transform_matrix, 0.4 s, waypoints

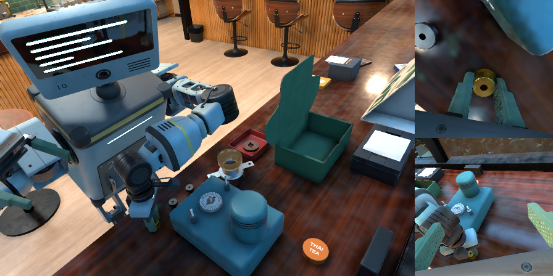R 344 -283 322, 77 49 -42, 51 -86 -7, 110. L 363 -125 19, 0 0 -100, 61 -79 1, 26. Base. Camera 846 -325 650, -58 55 -60, 74 66 -12
right matrix: 0.395 0.508 0.766 0.344 0.164 -0.859 0.485 -0.283 0.904 -0.066 -0.422 0.322; gripper: 0.110
left matrix: 0.795 0.607 0.003 0.363 0.607 -0.795 -0.004 -0.125 0.000 0.005 -1.000 0.019; gripper: 0.026
base: 0.000 0.000 0.000

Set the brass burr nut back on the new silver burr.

left matrix: 0.642 0.747 0.174 0.395 0.766 -0.616 -0.184 -0.103 -0.031 0.252 -0.967 0.112; gripper: 0.020
